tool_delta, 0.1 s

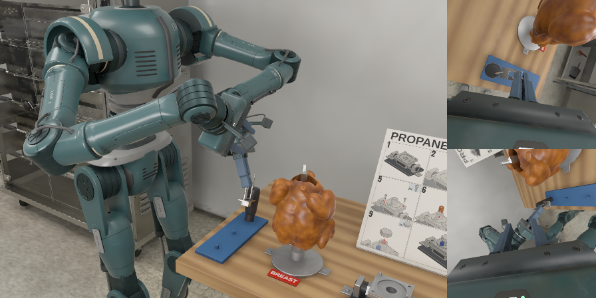R 45 332 862, 42 60 68, -44 79 -42, 38. L 61 490 977, 23 86 -46, -39 -35 -85, 3. Base. Camera 1468, 0 38 93, 100 -1 0

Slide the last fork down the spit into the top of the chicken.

R501464526515502506500 L513485488487500488497 B500500500
